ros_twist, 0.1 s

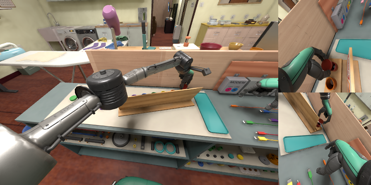R 531 -420 139, 0 0 -100, 71 70 0, 52, tips 15 1 124, 15 93 126, 6 44 74, -10 40 66, -22 40 59. L 655 -153 97, 2 1 -100, -81 58 -1, 39, tips 15 -19 124, 24 -74 126, 6 -74 125, -10 -43 56, -22 -42 51. Base. Head 12 34. Camera 159 18 464, 71 17 -68, 20 -98 -3

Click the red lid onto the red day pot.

right_twist: {linear: {x: 0.000, y: 0.000, z: 0.000}, angular: {x: 0.00, y: 0.00, z: 0.00}}
right_gripper: {position: 0.052}
right_thumb: {thumb_x: 0.000, thumb_y: 0.000, thumb_z: 0.000}
right_index: {index_x: 0.000, index_y: 0.000, index_z: 0.000}
right_middle: {middle_x: 0.000, middle_y: 0.000, middle_z: 0.000}
right_ring: {ring_x: 0.000, ring_y: 0.000, ring_z: 0.000}
right_little: {little_x: 0.000, little_y: 0.000, little_z: 0.000}
left_twist: {linear: {x: -0.008, y: -0.003, z: -0.027}, angular: {x: 0.02, y: -0.08, z: 0.00}}
left_gripper: {position: 0.025}
left_thumb: {thumb_x: 0.000, thumb_y: 0.000, thumb_z: 0.000}
left_index: {index_x: 0.000, index_y: 0.000, index_z: 0.000}
left_middle: {middle_x: 0.000, middle_y: 0.000, middle_z: 0.000}
left_ring: {ring_x: 0.000, ring_y: 0.000, ring_z: 0.000}
left_little: {little_x: 0.000, little_y: 0.000, little_z: 0.000}
cmd_vel: {linear: {x: 0.000, y: 0.000}, angular: {z: 0.00}}
head: {pan: 0.00, tilt: 0.00}
